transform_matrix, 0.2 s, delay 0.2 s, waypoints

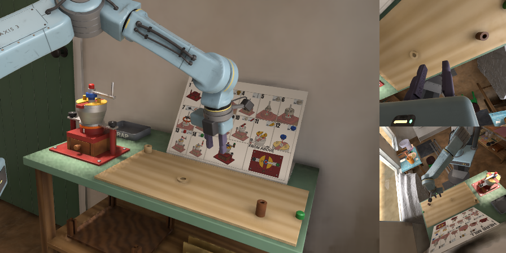R 708 36 152, 24 14 -96, 51 -86 0, 32. Base. Camera 410 -625 429, 29 91 -30, 96 -28 7
matrix: 0.828 0.508 0.240 0.708 0.488 -0.862 0.141 0.036 0.278 0.000 -0.961 0.152; gripper: 0.032
base: 0.000 0.000 0.000

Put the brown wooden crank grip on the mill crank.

matrix: 0.865 0.439 0.242 0.764 0.424 -0.898 0.117 -0.034 0.269 0.001 -0.963 0.106
